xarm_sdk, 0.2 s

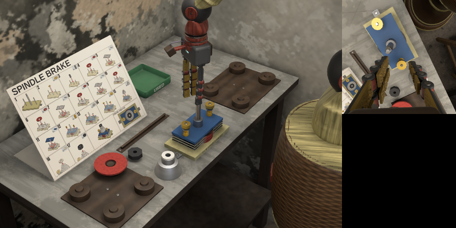R 456 -77 195, 0 1 -100, -63 78 1, 40. Base. Camera 223 1225 1072, 19 -79 -58, -97 -22 -1
arm.set_servo_cartesian([456.2, -77.3, 194.6, 179.6, 0.5, -140.9])
arm.set_gripper_position(259)
base.move(0.0, 0.0, 0.0)

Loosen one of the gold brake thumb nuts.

arm.set_servo_cartesian([438.6, -126.5, 199.3, 179.9, -0.2, -152.4])
